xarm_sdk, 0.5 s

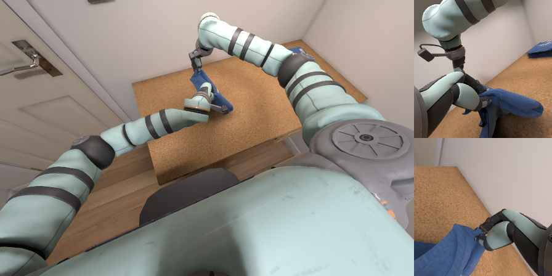R 597 -206 952, -19 -4 -98, 97 18 -19, 0, tips 14 35 103, 19 47 105, 8 47 105. L 446 -209 953, 24 -44 -86, -90 24 -37, 1, tips 15 -35 103, 18 -49 106, 4 -47 106. Base. Camera 93 -27 1396, 38 -18 -91, -38 -92 3
right.set_servo_cartesian([596.8, -206.0, 951.8, -169.1, 0.3, 100.4])
right.set_gripper_position(0)
right.move_thumb(14.4, 34.9, 102.5)
right.move_index(18.7, 46.7, 104.7)
right.move_middle(7.5, 46.6, 104.8)
left.set_servo_cartesian([446.0, -209.0, 953.2, -156.6, -19.7, -113.2])
left.set_gripper_position(8)
left.move_thumb(15.0, -35.0, 103.5)
left.move_index(17.7, -49.3, 106.2)
left.move_middle(3.9, -47.4, 105.6)
base.move(0.0, 0.0, 0.0)

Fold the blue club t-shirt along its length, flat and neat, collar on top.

right.set_servo_cartesian([619.1, -230.7, 991.9, -171.7, 0.0, 99.3])
right.move_thumb(17.8, 66.1, 83.3)
right.move_index(16.0, 23.8, 91.8)
right.move_middle(4.6, 34.5, 98.3)
left.set_servo_cartesian([467.2, -229.8, 993.1, -157.4, -22.8, -115.0])
left.set_gripper_position(0)
left.move_thumb(14.6, -50.1, 97.2)
left.move_index(16.6, -34.8, 100.1)
left.move_middle(3.5, -40.7, 102.1)
